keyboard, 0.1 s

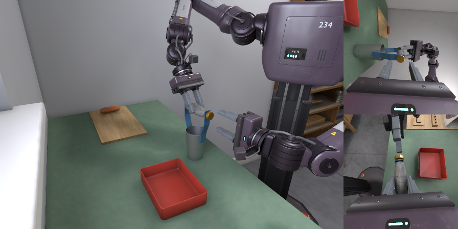R 83 295 712, 33 80 -49, -83 -1 -56, 32. L 150 297 615, -57 0 82, 3 -100 2, 46. Base. Camera 1268, 0 41 91, 100 1 0

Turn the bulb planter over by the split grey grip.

R> x32 L> a3 w4
